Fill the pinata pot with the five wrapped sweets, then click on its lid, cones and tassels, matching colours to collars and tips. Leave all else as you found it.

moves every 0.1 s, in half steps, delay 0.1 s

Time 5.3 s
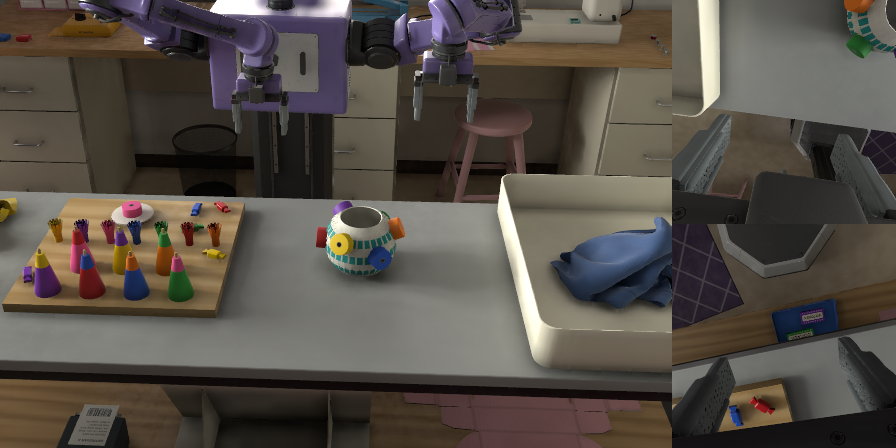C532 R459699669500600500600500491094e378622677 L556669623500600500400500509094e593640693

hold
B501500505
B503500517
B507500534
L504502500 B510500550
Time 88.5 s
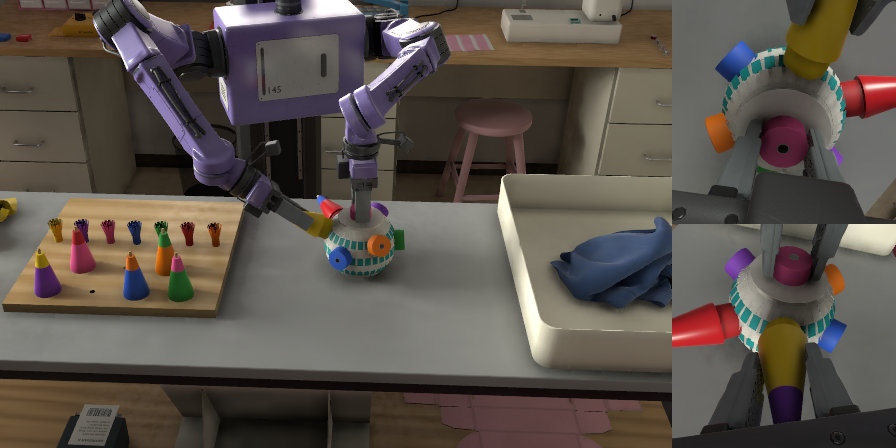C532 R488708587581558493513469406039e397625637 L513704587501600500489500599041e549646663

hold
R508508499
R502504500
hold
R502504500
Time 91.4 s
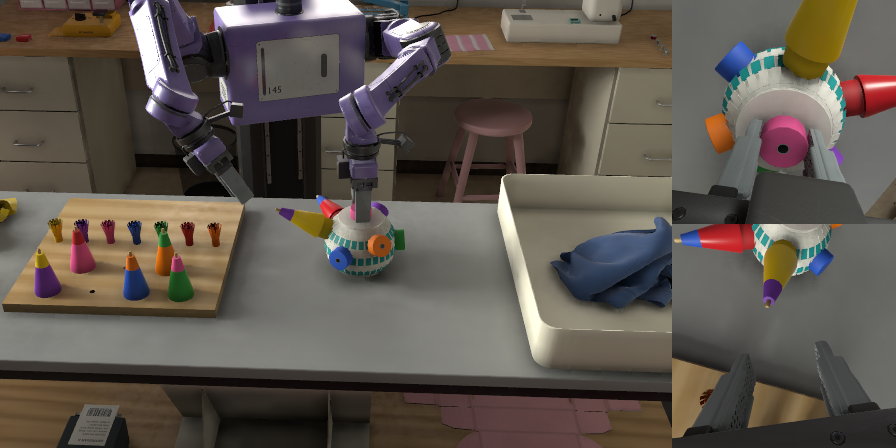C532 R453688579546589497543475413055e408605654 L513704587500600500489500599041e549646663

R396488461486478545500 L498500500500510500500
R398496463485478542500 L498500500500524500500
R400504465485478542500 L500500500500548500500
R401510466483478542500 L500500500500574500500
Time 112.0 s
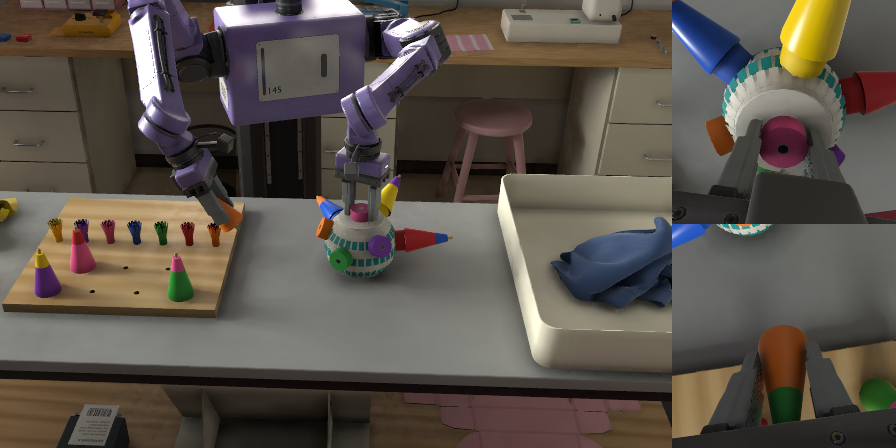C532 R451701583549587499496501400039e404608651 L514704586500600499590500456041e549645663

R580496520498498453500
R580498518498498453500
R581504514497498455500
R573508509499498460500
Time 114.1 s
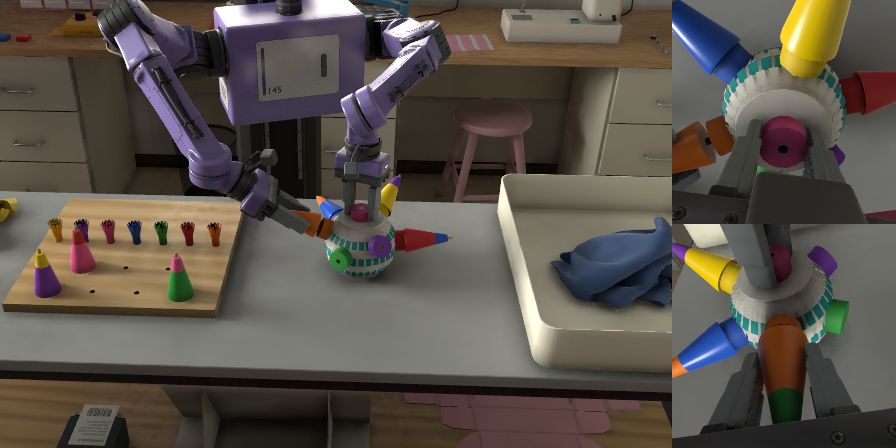C532 R488708586581559501501501400039e399625636 L514704586500600499590500456041e549645663

R518508500
R516508500
R516510500
hold
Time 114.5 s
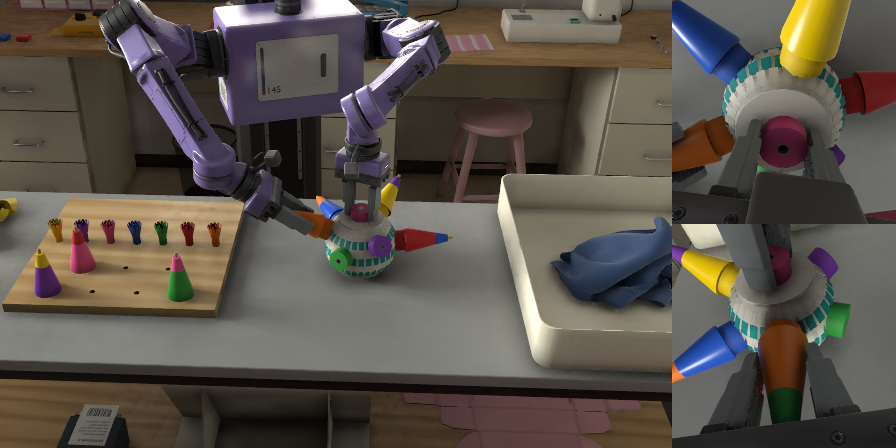C532 R489708586581559501501501400039e400626636 L514704586500600499590500457041e549645663

R510510499
R504506500
R502504500
hold
hold
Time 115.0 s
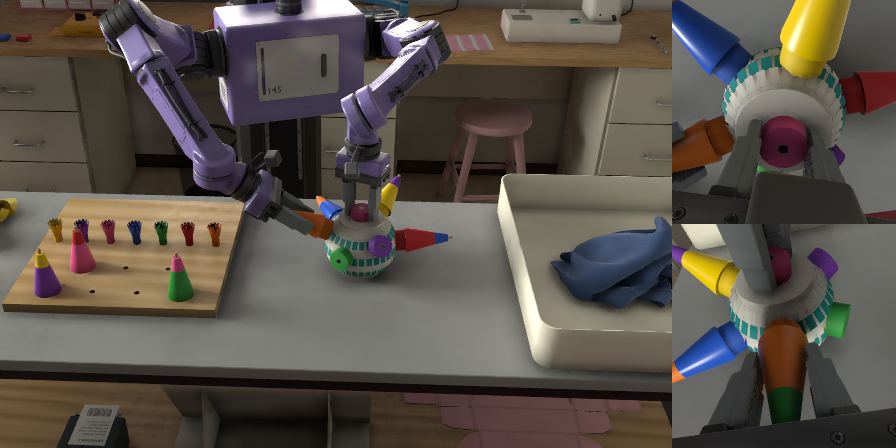C532 R489708586581559501501501400039e400626636 L514704586500600499590500457041e549645663

hold
R500502500
R496502500
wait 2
R496502500500500500516
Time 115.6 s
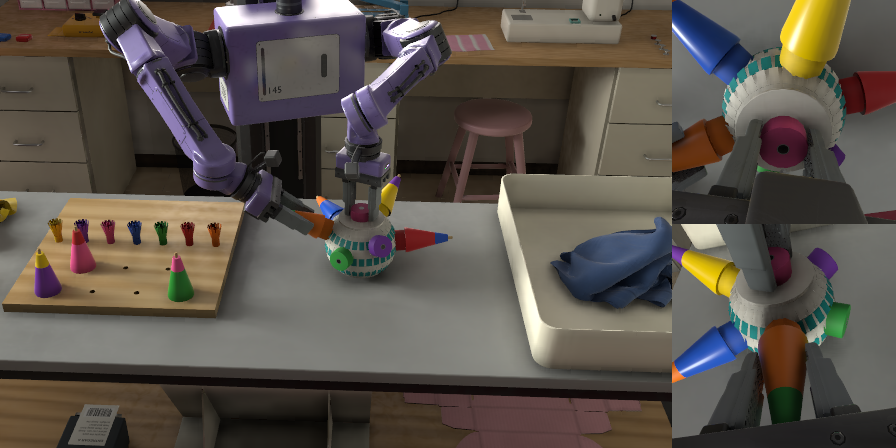C532 R489708586581559501501501400039e400626636 L514704586500600499590500456041e549645663

hold
hold
hold
R496496500502498502500
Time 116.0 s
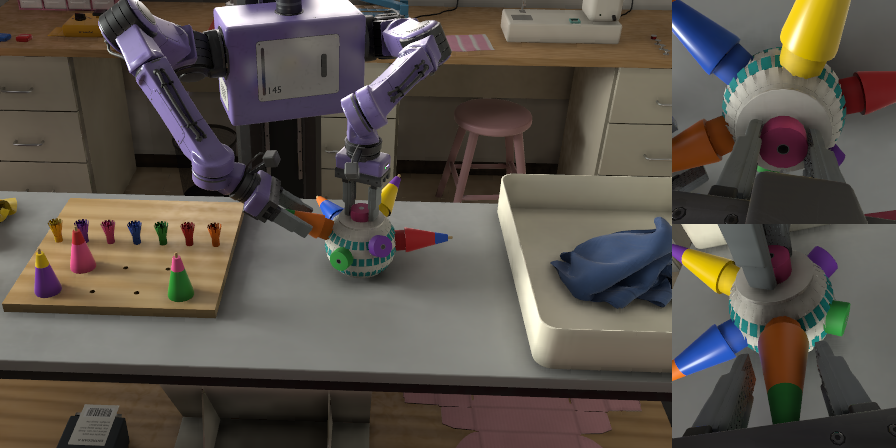C532 R488708586581559501501501400055e399626636 L514704586500600499590500456041e549645663

R474482499501496504500
R450466496501494508500
R435456490500486516500
R427454485501478528500
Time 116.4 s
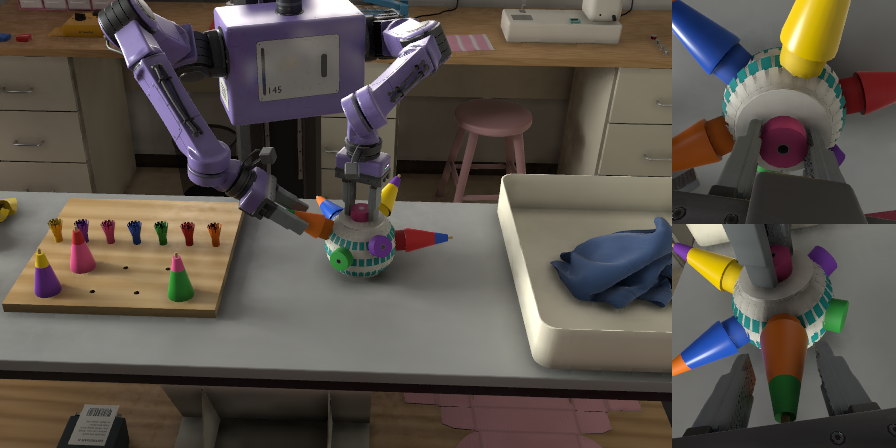C532 R483705586579561503503501400055e398622639 L514704586500600499590500456041e549645663

R427458473500474536500
R428464461497472540500
R428474451495472542500
R428480447493472543500
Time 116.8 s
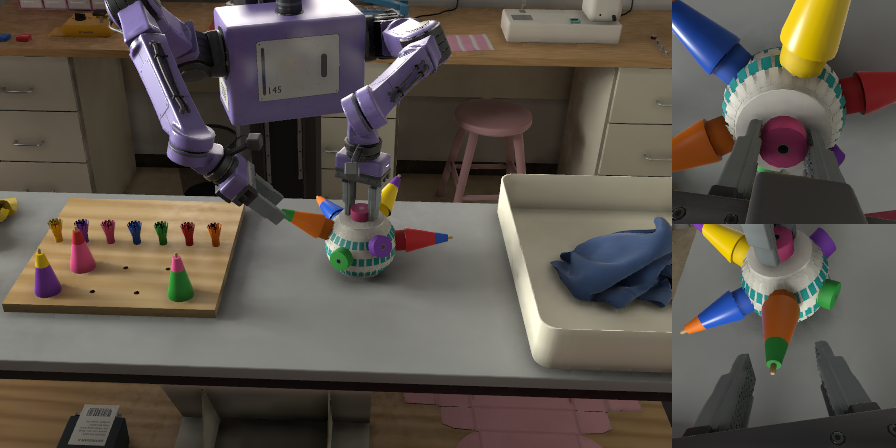C532 R471698582565575513517502401055e405617641 L514704586500600499590500456041e549645663

R426486444491474543500 L500504500
R426492446489478543500 L500500500502504500500
R424496448484480544500 L500500500502520500500
R423498452482484544500 L500500500500540500500
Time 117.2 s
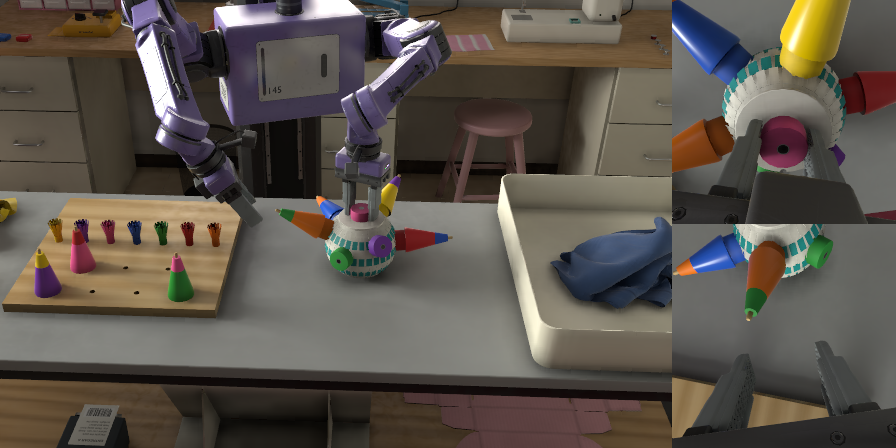C532 R459696573544589516530503405055e412618639 L514704586500600499589500455041e549645663

R425498454482484544500 L498500500500570500500
R425500456480488544500 L498500502500596500500
R427502459480490546500 L500500500500614500500
R426504461478492546500 L500500500500618500500
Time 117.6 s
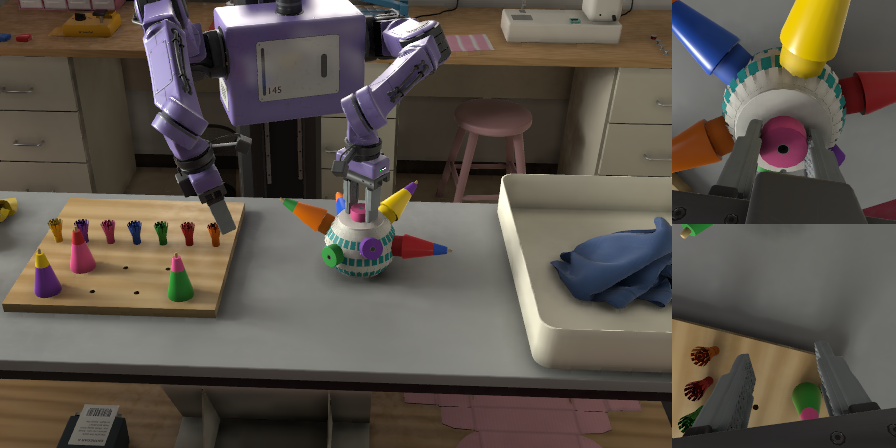C532 R446695565519598509537501407055e418618639 L514704586500600500564500423041e549645663

R430508463478492546500 L500500500500602500500
R434516466478492544500 L500500500500578500500
R443532471481494540500 L500500500500546500500
R456544478484496534500 L500500500500524500500
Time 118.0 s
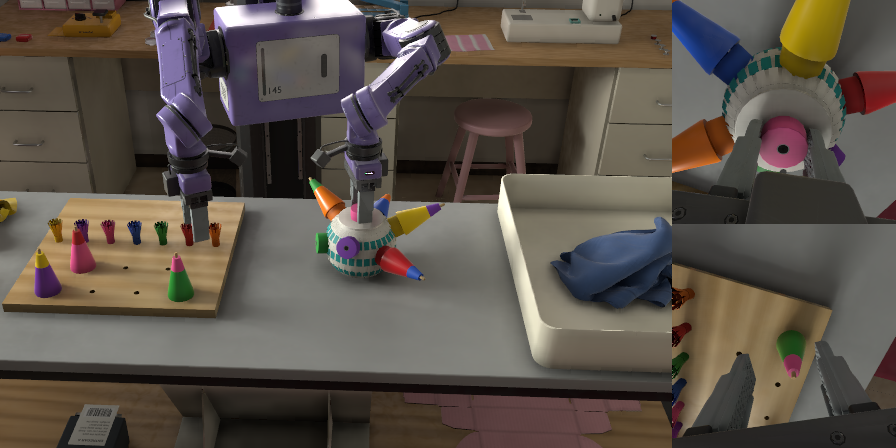C532 R435697559494600497541500409055e425618640 L514704586500600500514500401041e548645663

R473536487489498523500
hold
hold
R500502500500500502500
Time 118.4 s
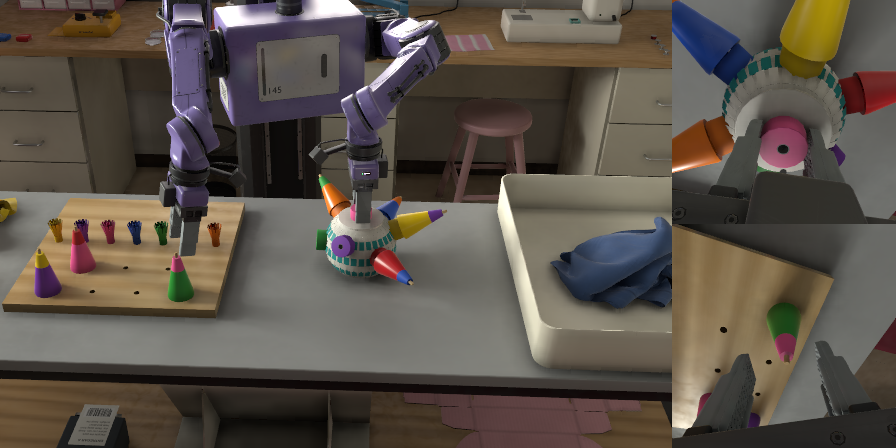C532 R431702557482598491542500409055e429619639 L514704586500600500508500400041e548645663

R500502500
hold
R500518500 L500502500
R498548498 L500506500
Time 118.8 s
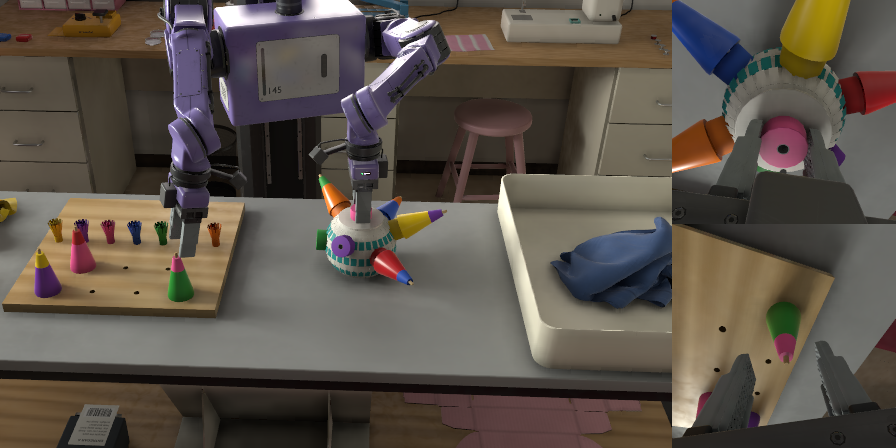C532 R430702557481598491542500409055e429620639 L514704586500600500508500400041e548645663

R494580497e497532477 L500508500
R489602493
R485596492
R487576492
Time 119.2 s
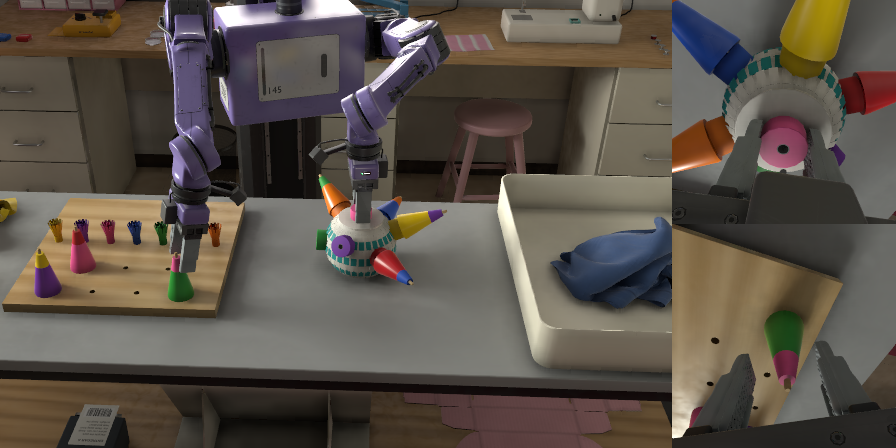C532 R429715556481598492542501409055e429626635 L514704586500600500508500400041e548645663

R491546495
R496524498
hold
hold
